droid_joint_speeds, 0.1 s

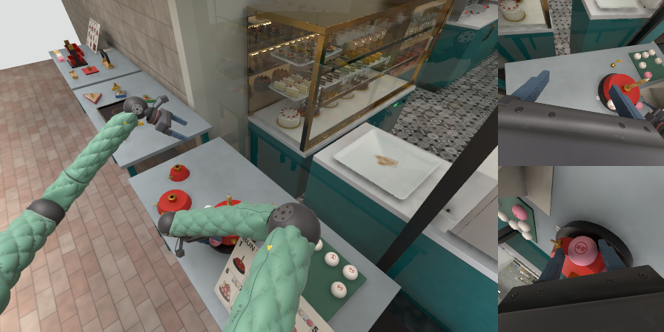R joints 94 -3 -121 98 -112 91 -100, 673 157 85, 44 -44 -78, -29 75 -59, 62. L joints 46 49 -19 91 -98 76 -27, 913 456 372, 54 -54 -64, -71 -71 0, 110. Torso joints 732. Base. Camera 313 -254 998, 61 39 -69, 53 -85 -1

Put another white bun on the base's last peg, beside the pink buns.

[0.10, 0.04, 0.12, 0.20, 0.17, 0.17, 0.22, 0.43, 0.00, 0.00, 0.00, 0.00, 0.00, 0.00, 0.00, 0.00, 0.000, 0.000, 0.000, 0.00]
